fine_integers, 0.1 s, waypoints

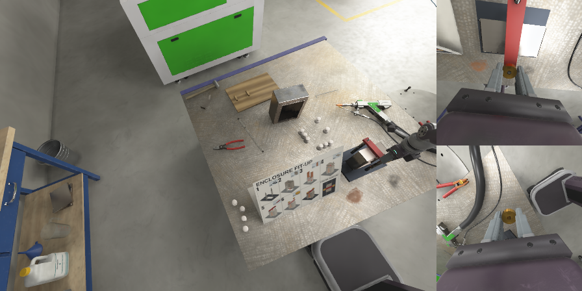R 336 -417 217, 0 0 -100, -92 40 0, 29. L 475 -125 174, 0 0 -100, -8 -100 0, 29. Base. Camera 425 591 1014, 45 -5 -89, -36 -93 -13
33586,-41720,21719,-17269,26240,56,2904,47453,-12490,17431,-31348,1324,76,2916,0,0,0

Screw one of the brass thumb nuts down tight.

33619,-41767,21705,-17273,26248,33,0,47470,-12551,17483,-31361,1336,66,4316,41,-79,5
